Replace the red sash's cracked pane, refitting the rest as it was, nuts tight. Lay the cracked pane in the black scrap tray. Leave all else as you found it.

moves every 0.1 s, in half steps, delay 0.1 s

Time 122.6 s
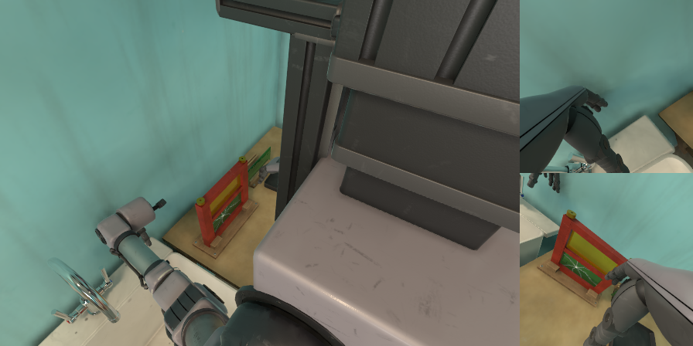C545 R518691426500600500416500554096t515488623i526605624m505606625r484606622l460602603e613630380 L406697380500600500584500446096t515512623i526395624m505394625r484394622l460398603e473640299

hold
B496497500
B486490500
B473481501
B463474502
B457469502
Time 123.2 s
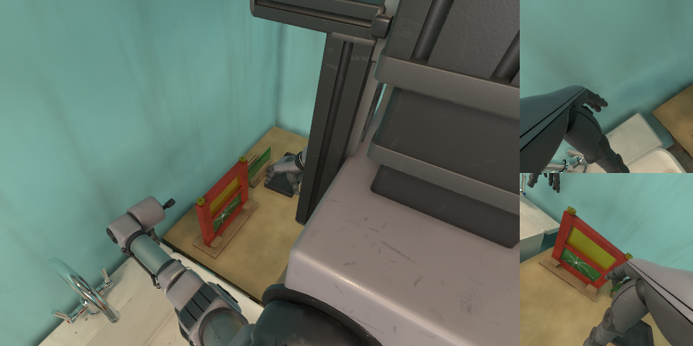C545 R530691426500600500416500554096t515488623i526605624m505606625r484606622l460602603e625630381 L418697380500600500584500447096t515512623i526395624m505394625r484394622l460398603e486640299

B457469501
B462473501
B471480501
B483488501
hold
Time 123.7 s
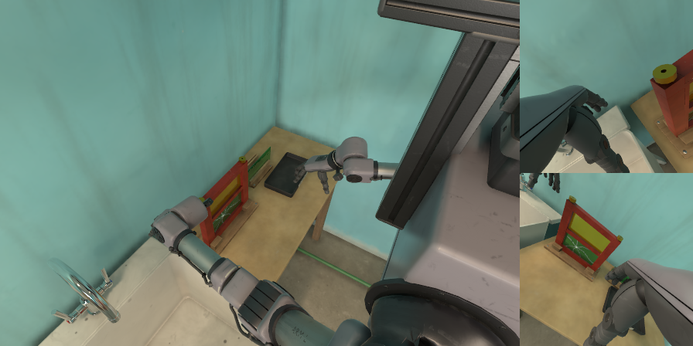C545 R553691427500600500415500553096t515488623i526605624m505606625r484606622l460602603e647630382 L441697381500600500585500447096t515512623i526395624m505394625r484394622l460398603e508640300

hold
hold
hold
hold
hold
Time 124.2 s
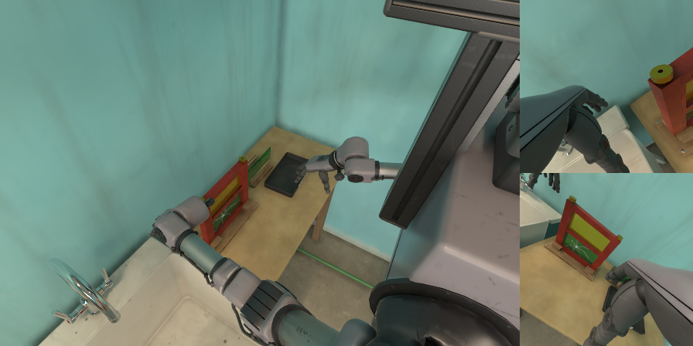C545 R552691427500600500415500553096t515488623i526605624m505606625r484606622l460602603e647630382 L440697381500600500585500447096t515512623i526395624m505394625r484394622l460398603e508640300

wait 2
Rr500499500
Rr502482501l501495503
Rr504452489l507468506
Rr505438461l512441488
Rr503456449l511444462
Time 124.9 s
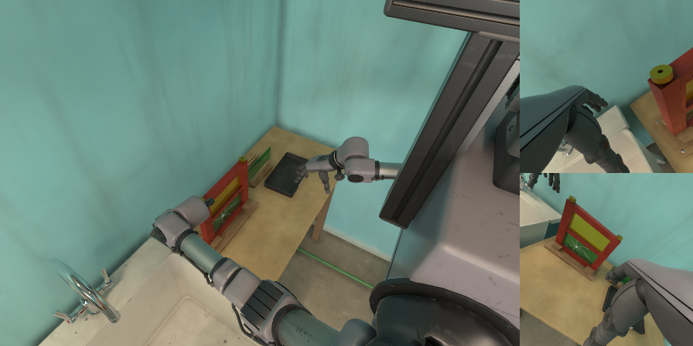C545 R552691427500600500415500553096t515488623i526605624m505606625r488558610l467568609e647630382 L440697381500600500585500447096t515512623i526395624m505394625r484394622l460398603e508640300

Rr501482461l505470452
Rr500497480l501493468
Rr500500492l500500490
Rl500500496
Lr500501500
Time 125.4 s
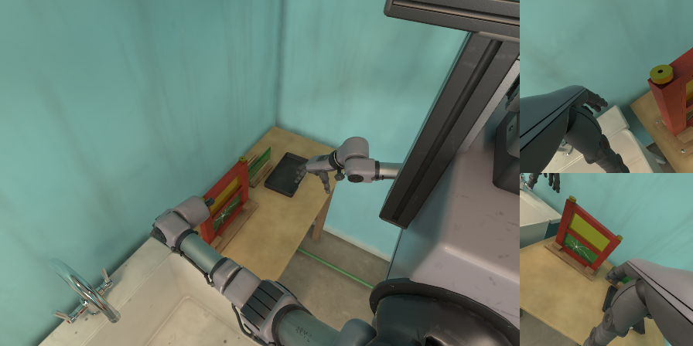C545 R552691427500600500415500553096t515488623i526605624m505606625r489540567l473537562e647630382 L440697381500600500585500447096t515512623i526395624m505394625r484394622l460398603e508640300

Rr500500499 Lr502518501l501505503
Lr504548490l507532506
Lr505562461l512559488
Lr503544449l511556462
Lr501518461l505530452
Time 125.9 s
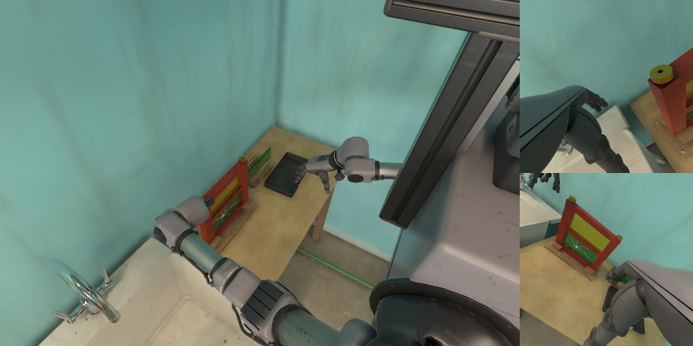C545 R552691427500600500415500553096t515488623i526605624m505606625r489540566l473537559e647630382 L440697381500600500585500447096t515512623i526395624m505394625r489458587l472456593e508640300

Lr500503480l501507468
Lr500500492l500500490
Rt500501500i500499500m500499500 Lt500499500i500501500m500501500r500500495l500500496
R496498500t500504501i500496501m500495500 L494504494499498502500t500496501i500504501m500505500
R488494497501500503500t500508501i499493501m500492500 L485510486499496506500t500492501i499507501m500508500
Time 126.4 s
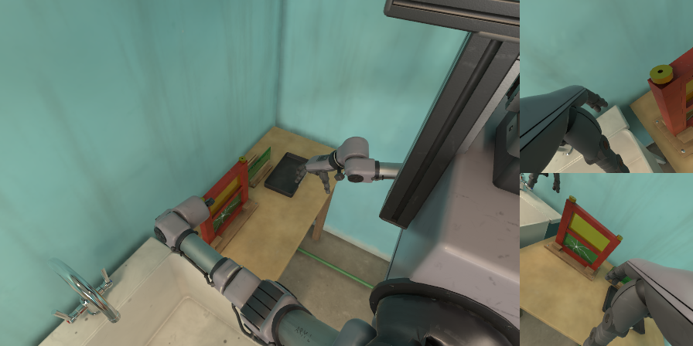C545 R551690427500600500415499553096t515490624i526603625m505603625r489540566l473537559e647630382 L439697380499600500585501448096t515510624i526397625m505397625r489460566l473463560e508641300

R475488494500500507500t500510501i499490501m500490500 L467520473497494512500t500490501i499510501m500510500
R465484493499500509500t500511500i499489500m500489500 L450526463498492520500t500489500i499511500m500511500
R454478491499500509500t500511500i499490500m500489500 L431520456501490529500t500489500i499510500m500511500
R446474489501498510500t500511500i499490500m500489500 L416514454505490538500t500489500i499510500m500511500
R444474488502494508500t500511500i499490500m500489500 L415500463510494546500t500489500i499510500m500511500
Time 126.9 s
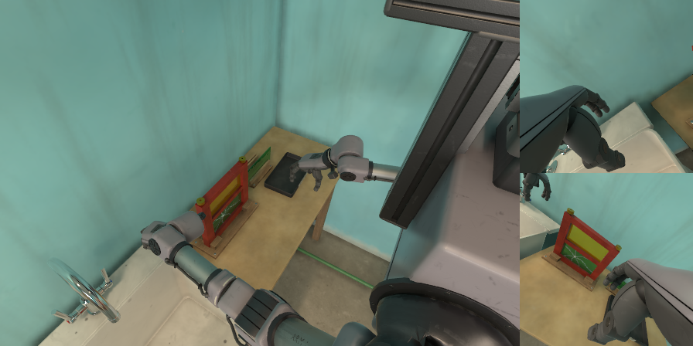C545 R541685425492600501415493553067t515506624i524588626m505588625r489540566l473537559e639638377 L423702370477597500587520454067t515494624i524412626m505412625r489460566l473463559e504642295

R446472489502494508500t500511500i499489500m500489500 L420486473512500549500t500489500i499511500m500511500
R447470487502494508500t500511500i499490500m500489500 L432472485517510550500t500489500i499510500m500511500
R448472485503492507500t500510500i500495500m500493500 L449462500519518546500t500490500i500505500m500505500
R447470487503490507500t500503500i500495500m500495500 L471454517522528541500t500497500i500505500m500505500
R446468489501490505500t500502500i500496500m500496500 L490444536522536537500t500498500i500504500m500504500
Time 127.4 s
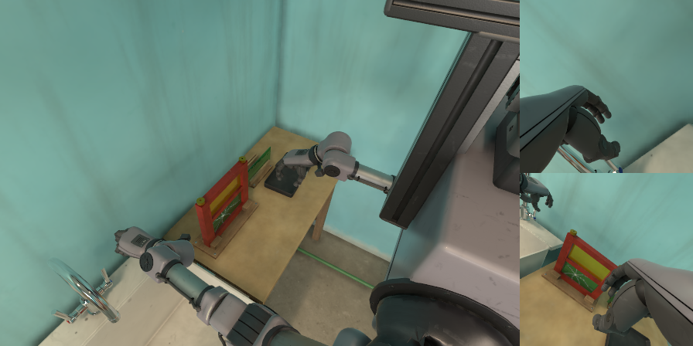C545 R526677422485599502413486546039t515520624i523575626m505574625r489540566l473537559e624649371 L405693369440578521563561453040t515480624i523425626m505425625r489460566l473463559e502644290

R449470488502490504500t500501500m500498500 L508436545523538532500t500499500m500502500
R447470487502490504500t501514497i499492498m500493498r500500498l500500499 L516428547524538531500t501485497i499508498m500507498r500500498l500500499
R446470489502488504500t500501500i500499500m500499500r500499500l500500501 L524430542520540528500t500499500i500501500m500501500r500500499l500500501
R446470489503488502500t500499500i500501500r500500501 L532436540517544526500t500501500i500499500r500500501l500500501
R446470489503486502500m500503501r500500501l500500501 L541444536512548523500r500500501l500500501
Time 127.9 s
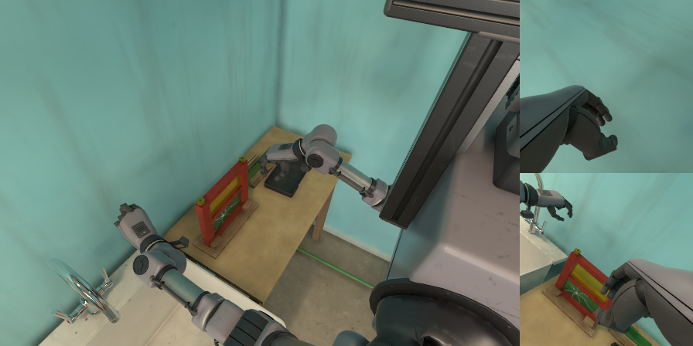C545 R510668419482598503408482535032t515523624i523571625m505570625r489540566l473537560e605655367 L412673384439551561520584450032t515476624i523429625m505429625r489460566l473463560e501644288

R444472488503484502500 L546452532506550520500
R443472489502484501500 L551460531500552516500
R443474489503484499500 L553466525496552511500
R445474490504482498500 L552474515489552507500
R442476491502482497500 L550480507482550506500
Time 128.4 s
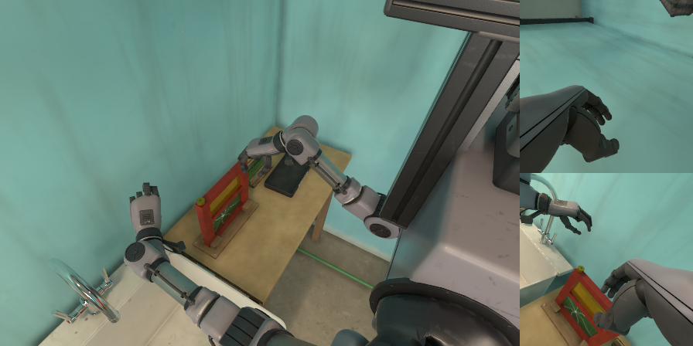C545 R496662416482598503404481521034t515522624i523571625m505571625r489540566l473537560e583656366 L426664390465547581487583446034t515478624i523429625m505429625r489460566l473463560e498643289

R442476491502482497500 L543482498476548504500
R443476489502480497500 L537486489470546503500
R442476488502478497500 L525486478463540499500
R441476490502478497500 L513486471459534499500
R442476488501478494500 L500482461454528498500
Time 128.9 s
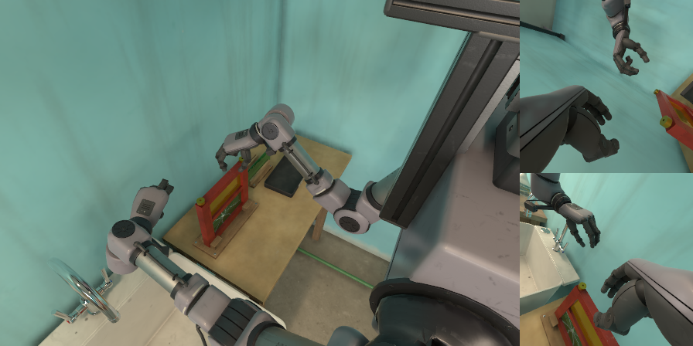C545 R480655414485599501401485502034t515522624i523571625m505571625r489540566l473537560e563650368 L435662386494570571462564434034t515478624i523429625m505429625r489460566l473463560e493638292

R443474487501476494500 L490478450450522498500
R444472485502476492500 L478470443447514499500
R444472485501476491500 L471462436445506498500
R444472485501476491500 L463450433447500499500
R447470484501474491500 L461442430449494500500
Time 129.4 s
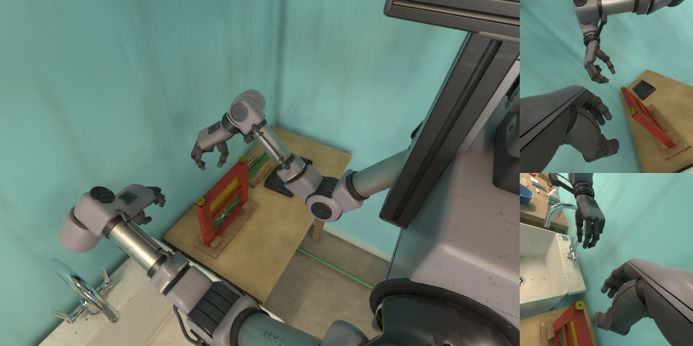C545 R464648410493600500403493479034t515522624i523571625m505571625r489540566l473537560e543639371 L430654368502595530455527415034t515478624i523429625m505429625r489460566l473463560e484629296

R453470481501474491500 L463442438456490499500
R463472485502478492500 L468448448465490500500
R474480489501484494500 L478460463476492502500
R485488493500490496500 L487474478486494501500
R495496497 L497488489493498500500
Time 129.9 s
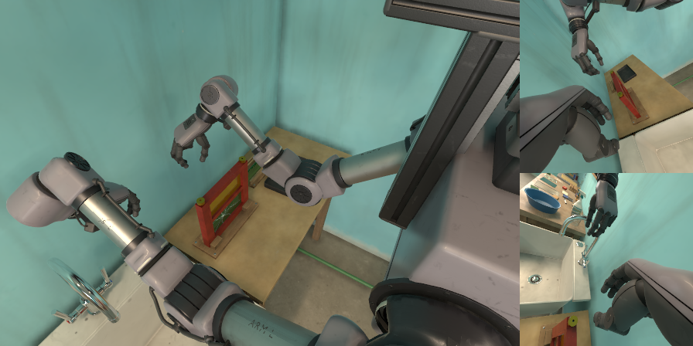C545 R455642406500600500408500461034t515522624i523571625m505571625r489540566l473537560e532628373 L422643354500600501462501407034t515478624i523429625m505429625r489460566l473463560e477621299

R498498499 L498496496497500501500
hold
hold
hold
hold
B500494500
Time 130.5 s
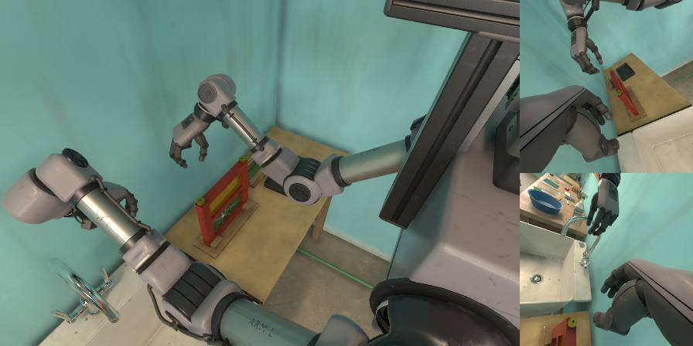C545 R455642406500600500408500461034t515522624i523571625m505571625r489540566l473537560e531628373 L422642353500600500462500407034t515478624i523429625m505429625r489460566l473463560e477620299

B501482499
B501468498
B500457497
B500448497
B500442497
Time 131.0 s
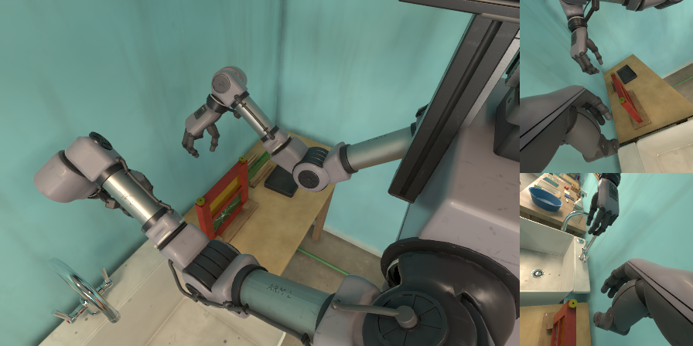C545 R466642422500600500408500462034t515522624i523571625m505571625r489540566l473537560e542628389 L432642370500600500462500408034t515478624i523429625m505429625r489460566l473463560e487620315

B501439497
B501438497
B501443497
B500449497
R498500499 B500459498
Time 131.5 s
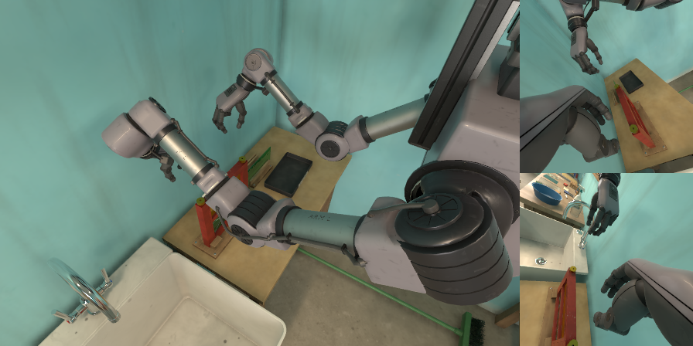C545 R484642451500600500407500463034t515522624i523571625m505571625r489540566l473537560e560628416 L450642400500600500461500408034t515478624i523429625m505429625r489460566l473463560e504620344

B500471499
B500484499
hold
L499500497
hold
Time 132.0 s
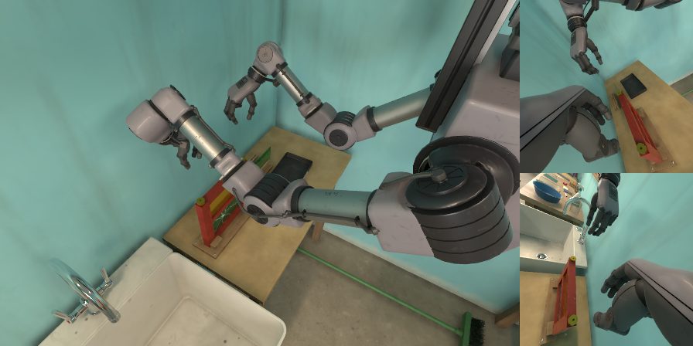C545 R489642458500600500407500463034t515522624i523571625m505571625r489540566l473537560e564628423 L454642407500600500460500408034t515478624i523429625m505429625r489460566l473463560e508620351

hold
hold
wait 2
R500506500e500506500 L500506500e500506500
R500518500e500518500 L500518500e500518500
R500530500e500530500 L500530500e500530500
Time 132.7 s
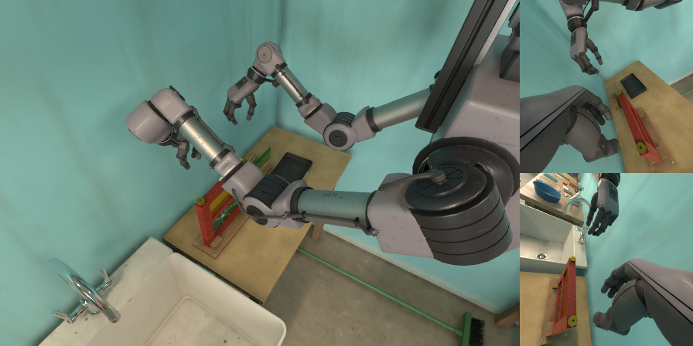C545 R489643458500600500407500463034t515522624i523571625m505571625r489540566l473537560e564630423 L454643407500600500460500408034t515478624i523429625m505429625r489460566l473463560e508622351

R500542500e500540500 L500542500e500540500
R500550500e503544499 L500550500e501544498
R500550500e503544499 L500550500e501544498
R500544500e500542500 L500544500e500542500
R500540500e500542500 L500540500e500542500
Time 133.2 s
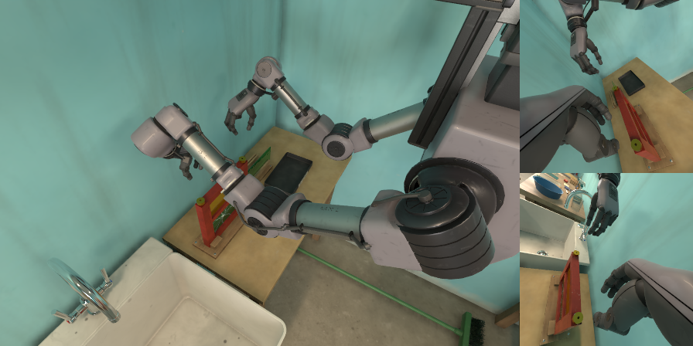C545 R489655458500600500407500463034t515522624i523571625m505571625r489540566l473537560e565641423 L455656407500600500460500408034t515478624i523429625m505429625r489460566l473463560e509634351

R500542500e500544500 L500542500e500544500
R500542500e500542500 L500542500e500542500
R500542500e500542500 L500542500e500542500
R500538500e500540500 L500538500e500540500
R500540500e500542500 L500540500e500542500
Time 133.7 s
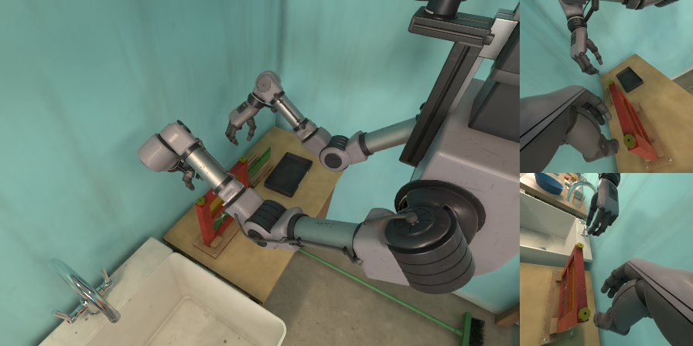C545 R489667458500600500407500463034t515522624i523571625m505571625r489540566l473537560e565653423 L454667407500600500460500408034t515478624i523429625m505429625r489460566l473463560e509645351

R500542500e500542500 L500542500e500542500
R500540500e500540500 L500540500e500540500
R500536500e500538500 L500536500e500538500
R500528500e496536502 L500528500e497536501
R500516500e496524502 L500516500e497524501
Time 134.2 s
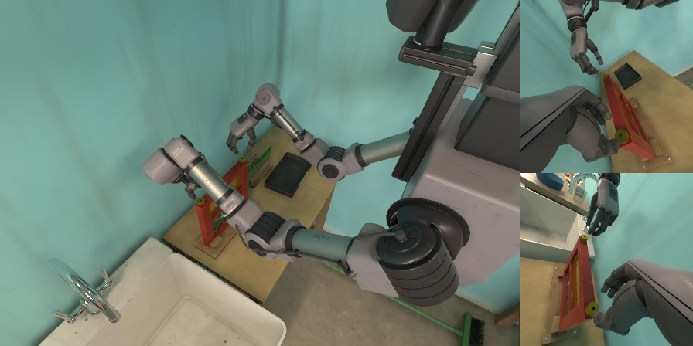C545 R489677458500600500407500463034t515522624i523571625m505571625r489540566l473537560e565664423 L455678407500600500460500408034t515478624i523429625m505429625r489460566l473463560e508656351

hold
hold
hold
hold
hold
